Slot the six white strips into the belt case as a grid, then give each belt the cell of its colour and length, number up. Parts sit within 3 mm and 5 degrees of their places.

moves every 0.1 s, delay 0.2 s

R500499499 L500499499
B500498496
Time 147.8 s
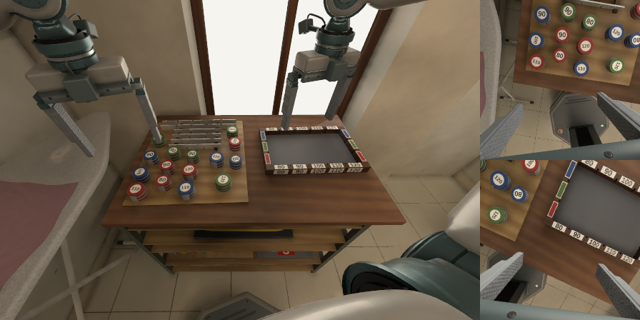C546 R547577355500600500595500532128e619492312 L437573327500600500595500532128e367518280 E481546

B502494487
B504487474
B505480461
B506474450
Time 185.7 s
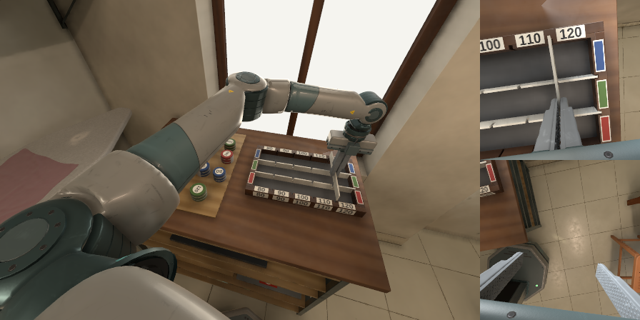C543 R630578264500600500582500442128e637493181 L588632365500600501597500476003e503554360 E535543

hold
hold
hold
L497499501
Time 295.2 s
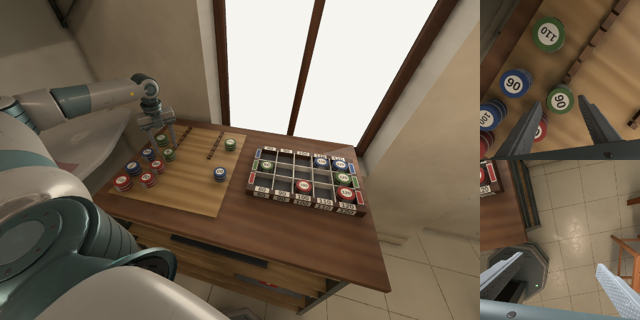C543 R630578265500600500582500442128e638493182 L423633402500600500587500549064e372556334 E535543

hold
hold
hold
L500499499500500500480
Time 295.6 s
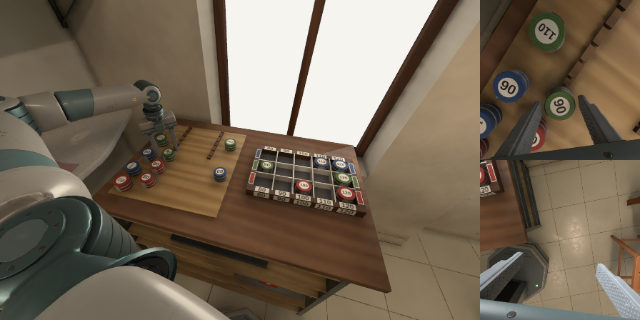C543 R630578265500600500582500442128e638493182 L423637402500600500587500549064e372556334 E535543

hold
hold
hold
L500498498
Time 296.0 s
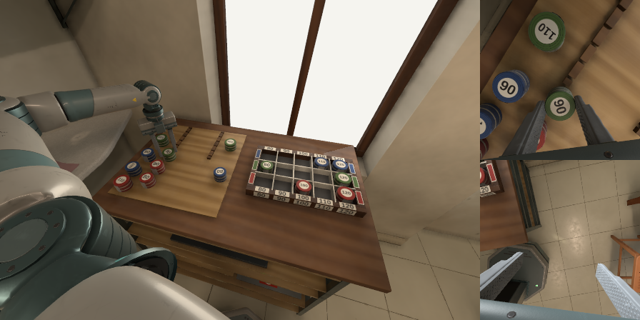C543 R630578265500600500582500442128e638493182 L423637402500600500587500549051e372556335 E535543

L500491498
L500482498500500500490
L501470499
L501464499
L501470499
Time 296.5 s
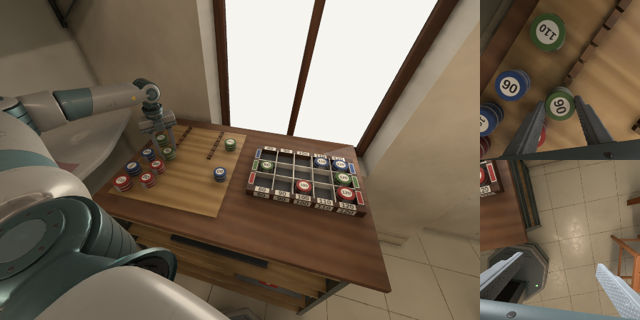C543 R630578265500600500582500442128e638493182 L423633401500600500587500549051e372556334 E535543

hold
hold
L500497499
hold
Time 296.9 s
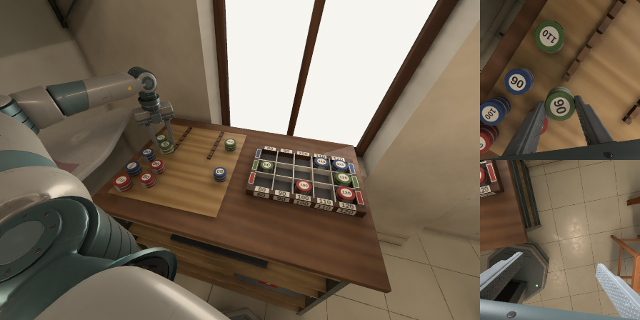C543 R630578265500600500582500442128e638493182 L423626402500600500587500549051e371555334 E535543

hold
L514491496501498500500
L530484493501496500500
L549481489500493500500
Re500500503 L560484487500491500500e523491526
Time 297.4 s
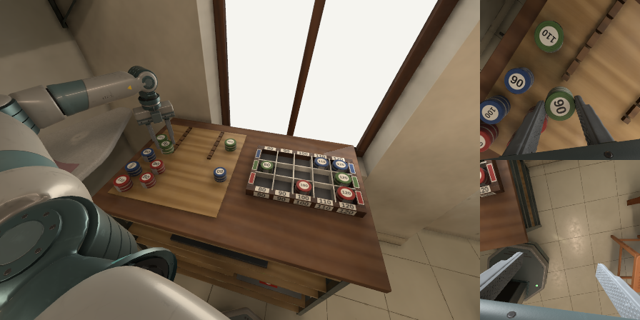C543 R630578265500600500582500442128e638493182 L426624401500600500586500551051e372555335 E535543

L567489485500490500500
L569494484500489500500
L570496483500489500500
L570498483499489500500
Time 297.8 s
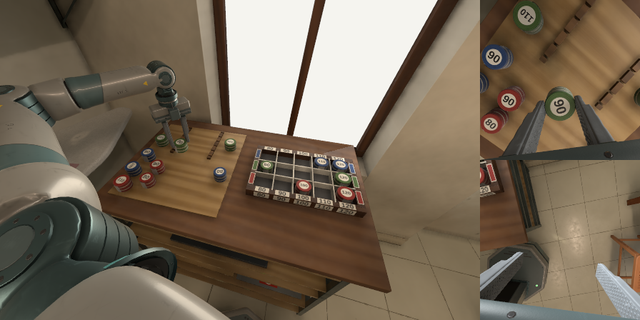C543 R630578265500600500582500442128e638493182 L446620397500600501580500559051e380553343 E535543

L570498484500490499500
L571499484500490499500
L571499484500490499500e549491532
L571499484500489499500e552490531
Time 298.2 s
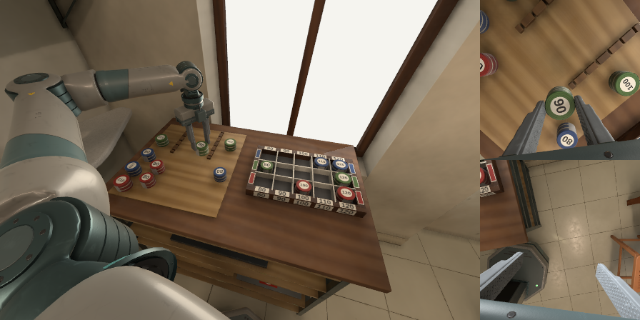C543 R630578265500600500582500442128e638493182 L468620392499600500573500568051e392550353 E535543

L570499484500489500500
L570498484500489500500
L570498484500490500500
L570498484500490499500
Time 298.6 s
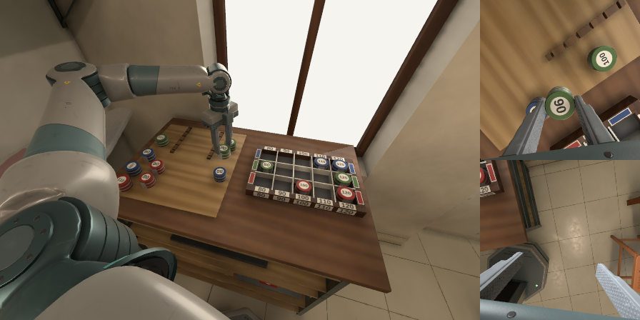C543 R630578265500600500582500442128e638493182 L490620387499600500564500577051e409547363 E535543

L570499484500490499500e564495520
L570499484500489499500e566495517
L570499484500489499500e568495514
L570499485501489499500e567495510
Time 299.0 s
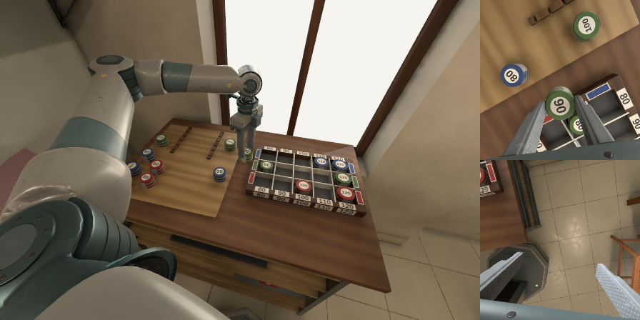C543 R630579264500600500582500442128e638493182 L513621383499600500555500583051e429546369 E535543

L570499485501490499500
L567499485501490500500
L554503487500491500500
L539509491500493499500
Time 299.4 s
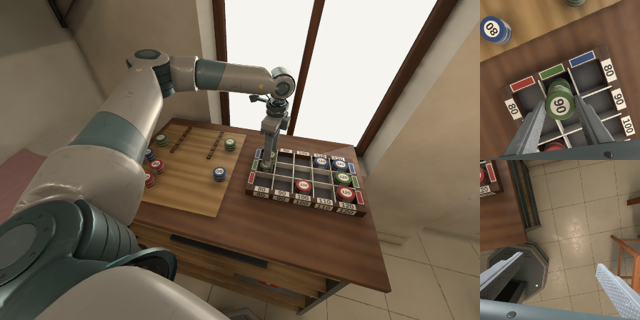C543 R630578264500600500582500442128e637492181 L535620378500600500545500589051e450544372 E535543

L521519495500495499500
L509527497
L502534499
L499535500
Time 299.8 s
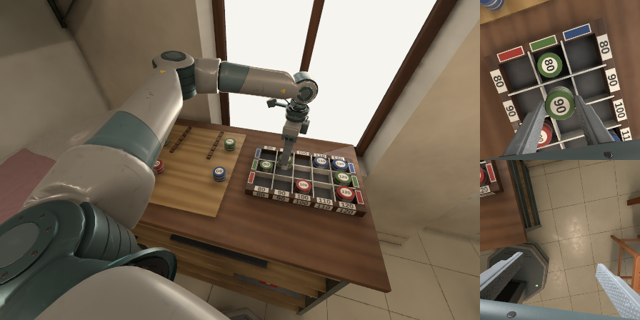C543 R630578264500600500582500442128e637492181 L545625376500600500539500592051e460546372 E535543

L499528500
L499518500
L499509499
hold
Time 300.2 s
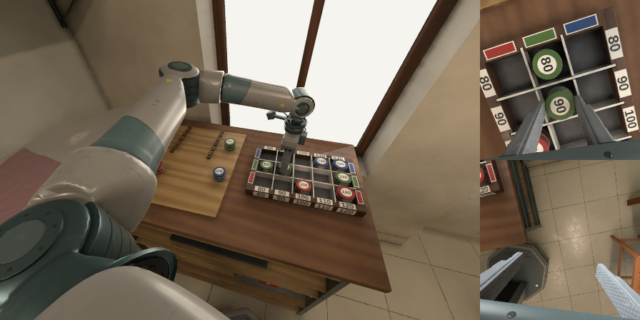C543 R630578264500600500582500442128e637492181 L545635376500600500538500592051e461552372 E535543

hold
hold
L499502499500500500510
L499502499500500500509
hold
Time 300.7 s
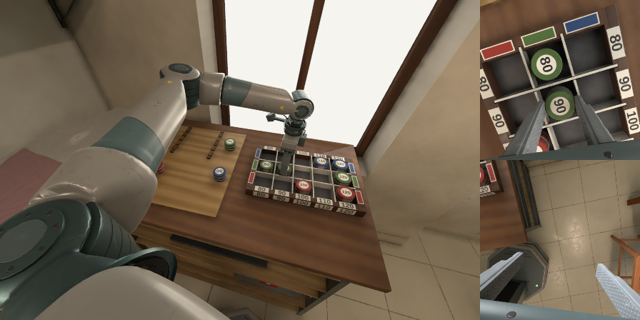C543 R630578264500600500582500442128e637492182 L545635376500600500538500592051e461552373 E535543

hold
hold
hold
L499496499
L498486499
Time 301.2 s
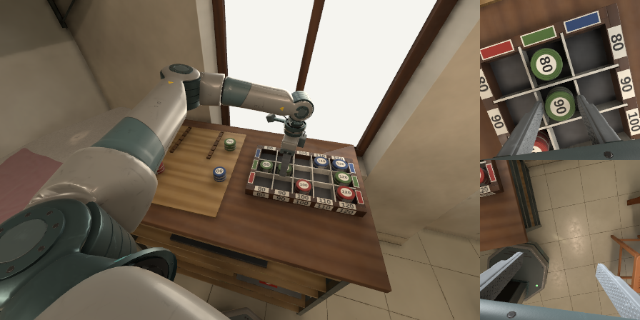C543 R630578264500600500582500442128e637492181 L545636376500600500538500592060e461553372 E535543

L496475500
L485473501500502500500
L469477501500503500503e470485500
L451487501500505500500
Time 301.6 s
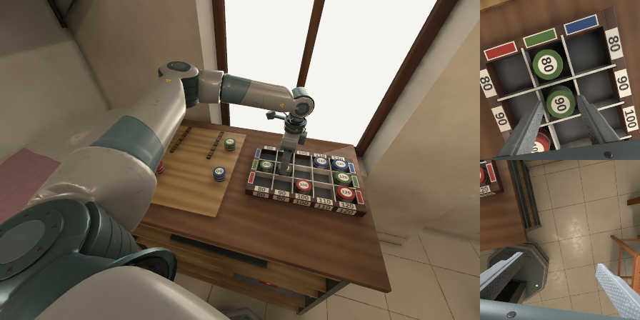C543 R630578264500600500582500442128e637492181 L544630376500600500539500592060e459550372 E535543

L438493502500506500500
L430498503500507500500
L427499503500508500500
L427499503500508500500
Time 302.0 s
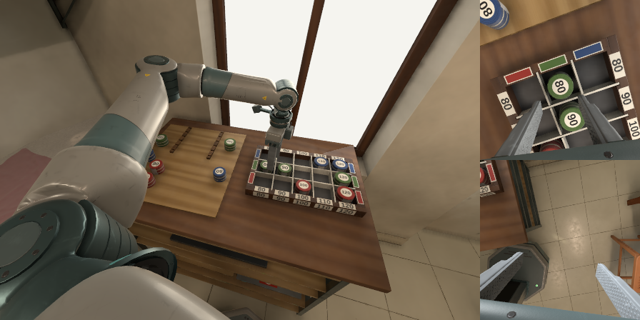C543 R630578264500600500582500442128e637493181 L527627377500600501544499590063e443548372 E535543

L427499502499508500500
L427499503499508501500e434502480
L427499503500508501500e434501476
L427499503500508501500
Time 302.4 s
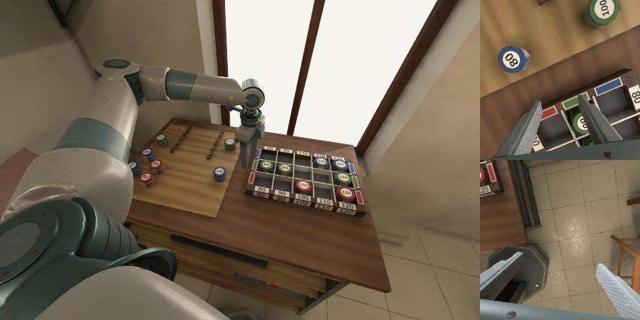C543 R630578264500600500582500442128e638493181 L504627378501600500552499585063e420549367 E535543

L427500502500508501500
L427499502500508501500
L427499502500508501500
L427499502500508500500
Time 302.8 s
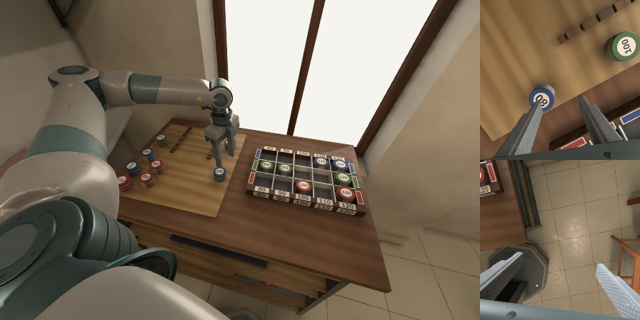C543 R630578265500600500582500442128e638493181 L481628379500600501560499580063e399551358 E535543

L427499502500507500500
L427499502500507500500
L427499502500507501500
L428499503500508501500
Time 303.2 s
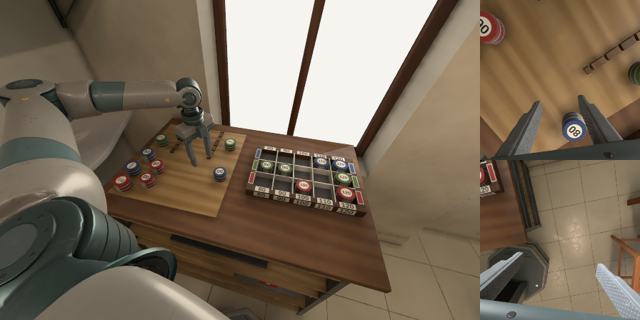C543 R630578265500600500582500442128e638493182 L458627381501600501566499575063e381554344 E535543

L428499503500508501500
L427500502500508501500
L429500502500508501500
L437501502500507501500e477508463
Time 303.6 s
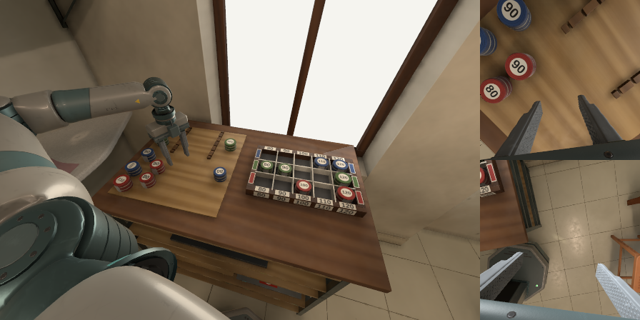C543 R630578265500600500582500442128e638493182 L435628382500600500572499569063e368556329 E535543

L449501501500506501500
L468501500
hold
hold
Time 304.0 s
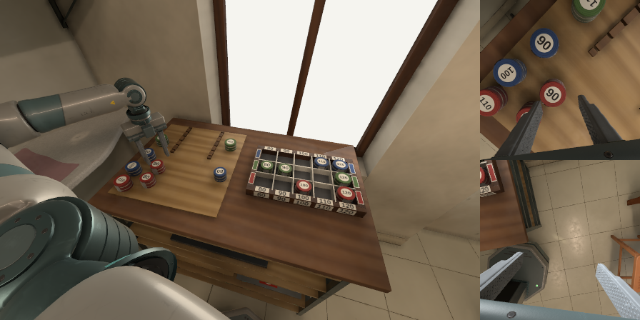C543 R630578265500600500582500442128e638493182 L418628383500600500577500564063e361559319 E535543

L498499500
L499499499
hold
L500503499
L500510499
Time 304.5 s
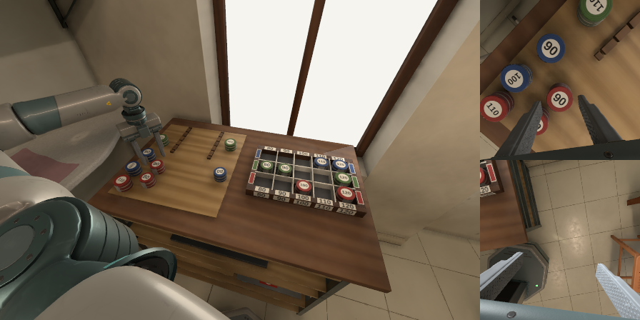C543 R630578265500600500582500442128e638493182 L416629383500600500577500563063e361559318 E535543

L500517500
L499521499
L499519499
L500513499
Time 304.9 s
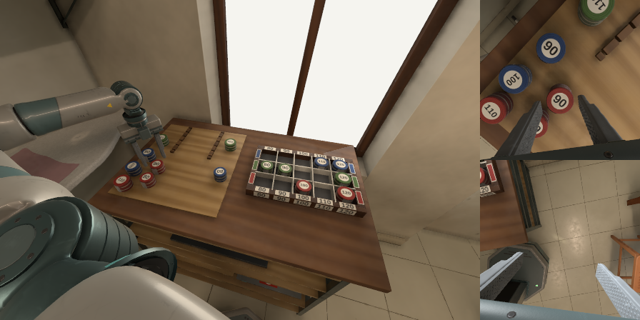C543 R630578265500600500582500442128e638493182 L416632383500600500577500563063e361559319 E535543

L500507499
hold
hold
hold
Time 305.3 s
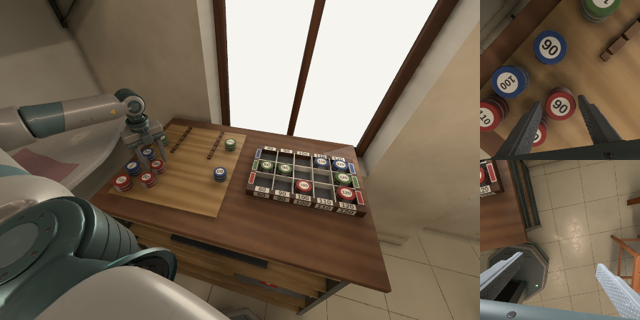C543 R630578265500600500582500442128e638493182 L416637383500600500577500563063e361559319 E535543

L500499498500500499481
hold
hold
hold
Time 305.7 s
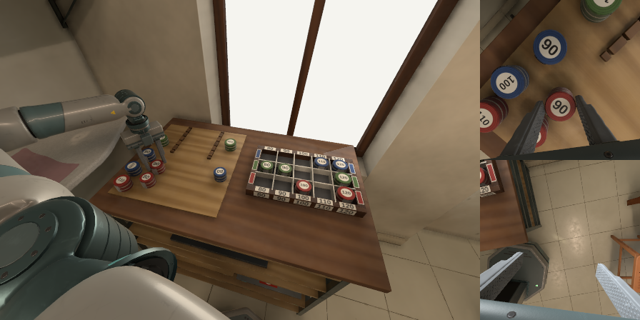C543 R630578265500600500582500442128e638493182 L416637383500600500577500563051e361559319 E535543

L501498499
L501491499
L501482499500500500490
L500471499
L500465499
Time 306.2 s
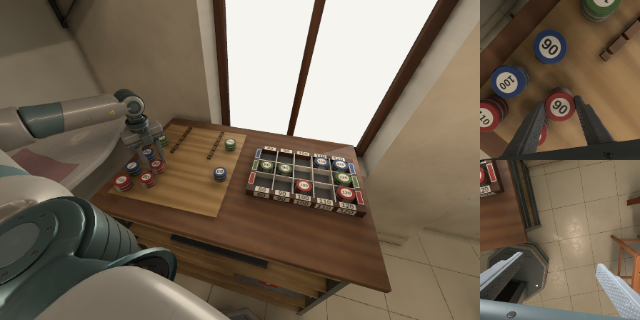C543 R630578265500600500582500442128e638493182 L416635383500600500577500563051e361559319 E535543

L500471499
L500481499
hold
hold
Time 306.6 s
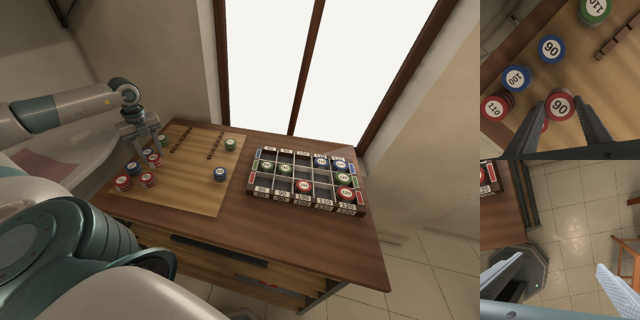C543 R630578265500600500582500442128e638493182 L416626383500600500577500563051e361558318 E535543

hold
hold
L514491496
L530485493
L549482490501501501500
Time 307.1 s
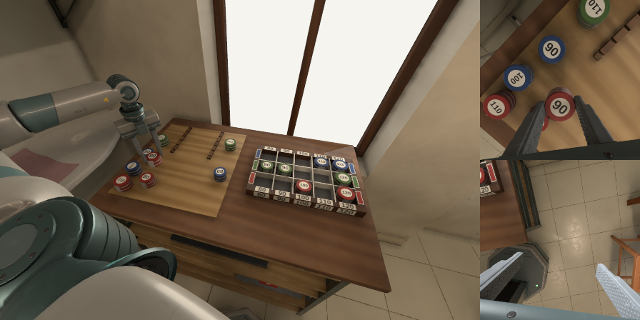C543 R630578265500600500582500442128e638493182 L417626383500600500577500563051e361558318 E535543

L562484487500502501500
L569490486500502500500
L571494485500502499500
L572497485500502499500
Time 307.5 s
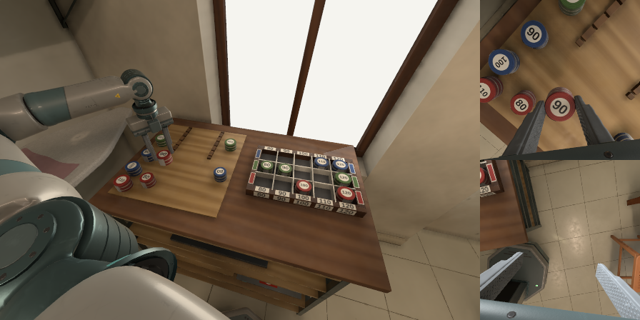C543 R630578265500600500582500442128e638493182 L434621380499600501578500562051e367556328 E535543

Re500500502 L571498484e540489545
L572498484500502500500
L572498485500502500500
L572498485500502500500
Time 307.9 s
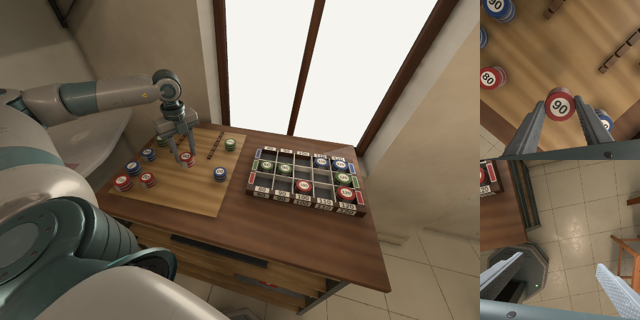C543 R630578265500600500582500442128e638492182 L456620375500600501579500561051e379553342 E535543

L571499484500502499500
L572499484500502499500
L572499485500502499500e564490538
L572499485500502499500e567489535
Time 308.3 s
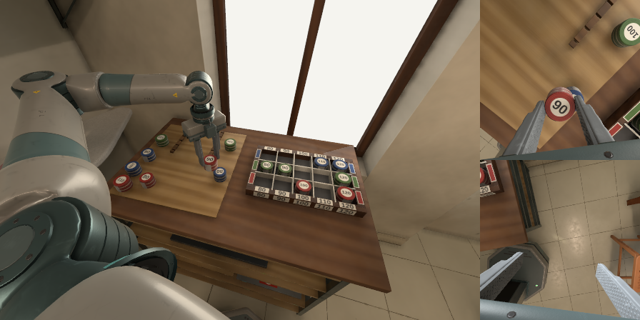C543 R630578265500600500582500442128e638492182 L479620371499600501581500559051e396550355 E535543

L571499485500502499500e570489531
L571499485500502499500
L571498485500502499500
L572499485500502499500
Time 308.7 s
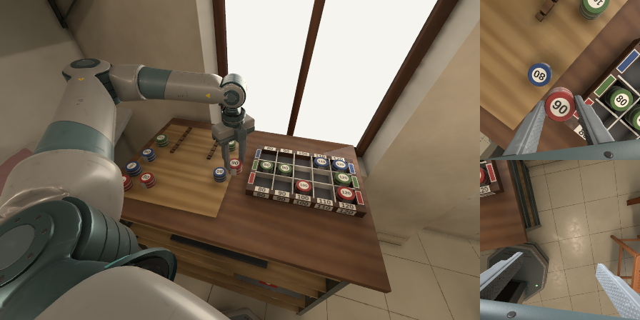C543 R630578265500600500582500442128e638492182 L502620366499600500582500557051e417546366 E535543

L572499485500502499500
L572499485500502500500e577495511
L569499486500502500500
L556503488
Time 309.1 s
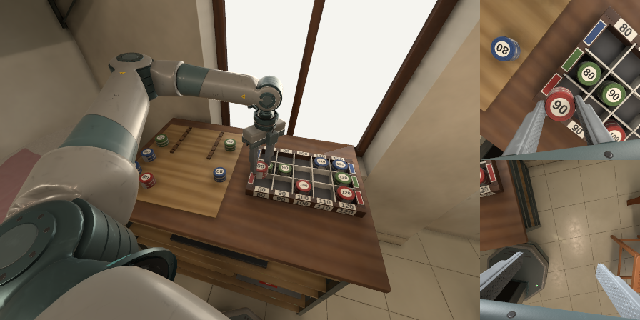C543 R630578264500600500582500442128e638492182 L525620362500600500583500556051e441545371 E535543

L539509491501502499500
L521519495
L508528498
L502534499
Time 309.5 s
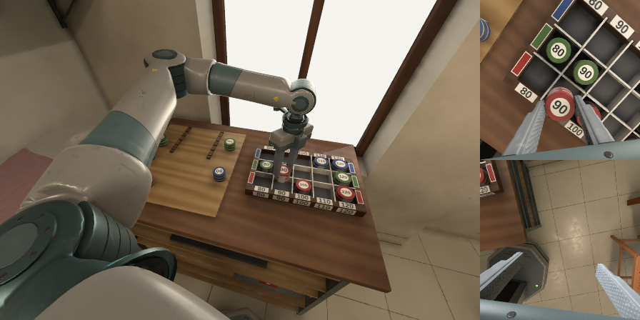C543 R630578264500600500582500442128e637492181 L539622359499600501584500554051e456545372 E535543

L499534500
L499528499
L499518499
L499509499
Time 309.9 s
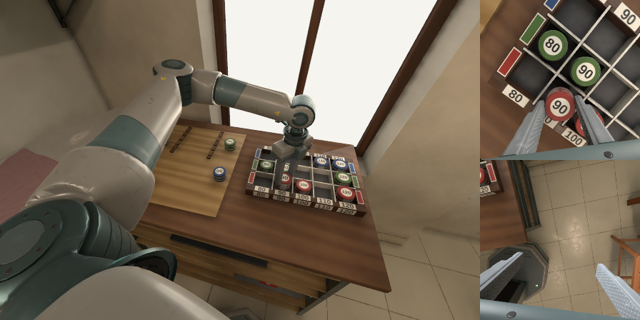C543 R630578264500600500582500442128e637492181 L541633358500600500584500554051e458551372 E535543

hold
hold
hold
hold
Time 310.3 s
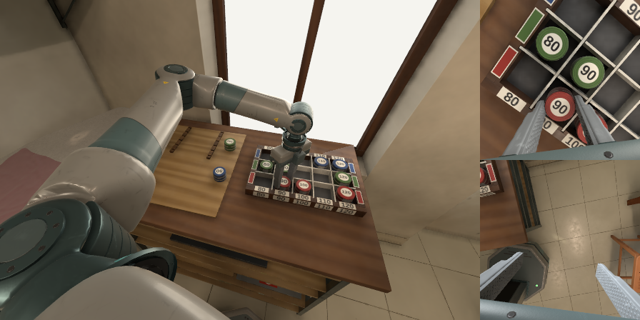C543 R630578264500600500582500442128e637492181 L541636358500600501584500554051e458553373 E535543

hold
L498499500
L498500500
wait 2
L498500500500500500510
L498500500500500500509
hold
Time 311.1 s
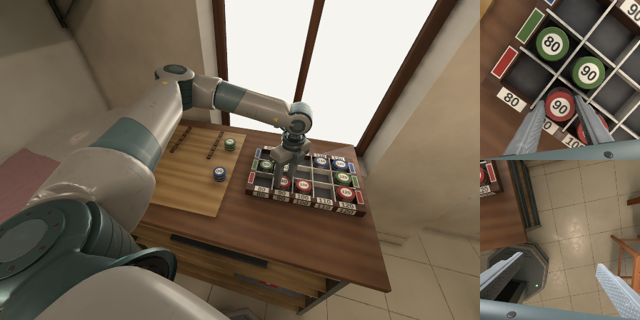C543 R630578264500600500582500442128e637492181 L540636359500600501584500554051e458553373 E535543

hold
L500497499
L500486499
L497476500
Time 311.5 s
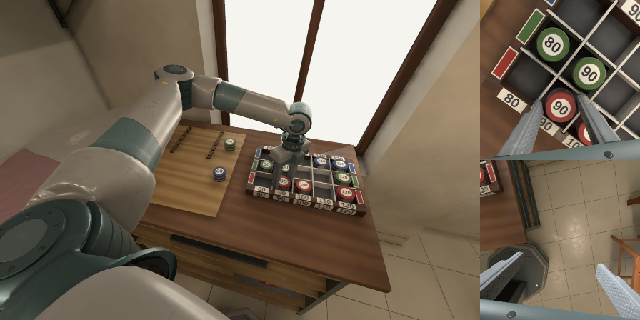C543 R630578264500600500582500442128e637492181 L540636359500600500584500554060e457553373 E535543

L485473500e484484500
L469478501e471485499
L451486502
L438494503500500500503
